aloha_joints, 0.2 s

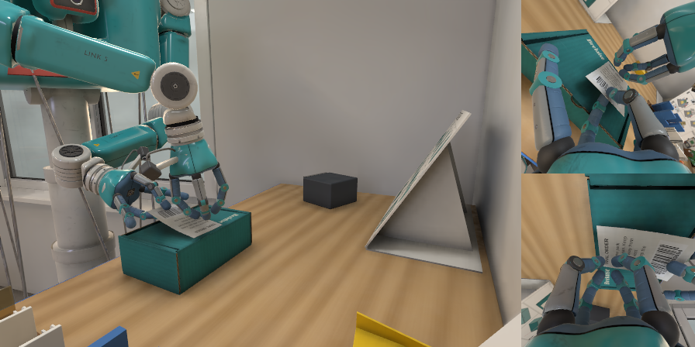R joints 63 -4 -78 49 68 -62 -86, 431 94 886, 2 19 -98, -87 49 8, 17, tips 0 -15 123, 16 0 123, 0 15 123, -16 0 123. L joints 14 -5 -74 70 -55 -99 -73, 348 57 880, 82 46 -35, 30 18 94, 0, tips 0 5 123, 83 0 118, 0 -5 124, -87 0 116. Torso joints 623. Base. Camera 879 -203 1057, -70 68 -20, 70 71 -2
[0.240, -0.086, -1.291, 1.222, -0.959, -1.734, -1.278, 0.00, 0.000, 0.005, 0.123, 0.083, 0.000, 0.118, 0.000, -0.005, 0.124, -0.087, 0.000, 0.116, 1.098, -0.062, -1.362, 0.850, 1.180, -1.086, -1.500, 0.14, 0.000, -0.015, 0.123, 0.016, 0.000, 0.123, 0.000, 0.015, 0.123, -0.016, 0.000, 0.123, 0.623, 0.000, 0.000, 0.000]

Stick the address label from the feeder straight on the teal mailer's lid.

[0.240, -0.086, -1.291, 1.221, -0.959, -1.734, -1.278, 0.00, 0.000, 0.000, 0.121, 0.083, 0.000, 0.118, 0.000, 0.002, 0.120, -0.088, 0.000, 0.115, 1.097, -0.064, -1.362, 0.843, 1.180, -1.084, -1.505, 0.14, 0.000, -0.015, 0.123, 0.016, 0.000, 0.123, 0.000, 0.016, 0.123, -0.016, 0.000, 0.123, 0.623, 0.000, 0.000, -0.001]
